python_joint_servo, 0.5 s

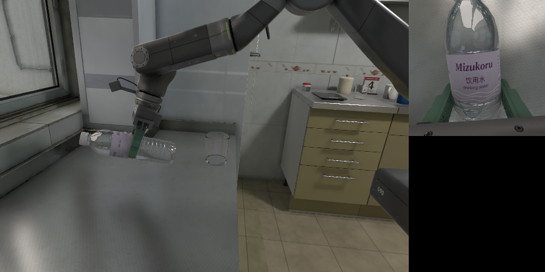R joints 5 66 41 17 59 147, 813 -71 95, 27 23 -94, 38 -92 -11, 58. Torso joints 481. Camera 572 535 362, 8 -94 -33, -99 -10 4
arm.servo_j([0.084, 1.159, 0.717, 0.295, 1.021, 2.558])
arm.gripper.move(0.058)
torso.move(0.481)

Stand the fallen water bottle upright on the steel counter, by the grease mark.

arm.servo_j([0.097, 1.031, 0.965, 0.763, 0.845, 2.072])
arm.gripper.move(0.049)
